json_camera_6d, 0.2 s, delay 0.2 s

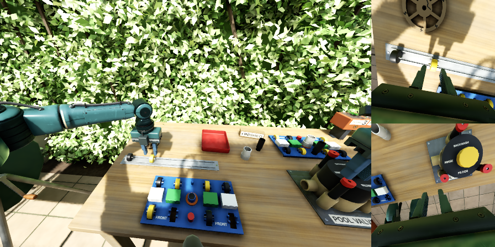R 419 123 304, 0 85 53, 100 5 -7, 26. L -155 126 546, 0 85 52, 100 4 -6, 34. Base. Camera 461, 0 -85 -53
{"right": {"position": [0.419, 0.123, 0.304], "rotation": [0.087, -0.532, 0.842, 0.996, 0.050, -0.071], "gripper": 0.026}, "left": {"position": [-0.155, 0.126, 0.546], "rotation": [0.071, -0.523, 0.849, 0.997, 0.037, -0.061], "gripper": 0.034}, "base": [0.000, 0.000, 0.000]}

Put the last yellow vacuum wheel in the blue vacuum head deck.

{"right": {"position": [0.419, 0.123, 0.304], "rotation": [0.087, -0.532, 0.842, 0.996, 0.050, -0.071], "gripper": 0.026}, "left": {"position": [-0.154, 0.130, 0.549], "rotation": [0.071, -0.523, 0.849, 0.997, 0.059, -0.047], "gripper": 0.034}, "base": [0.000, 0.000, 0.000]}
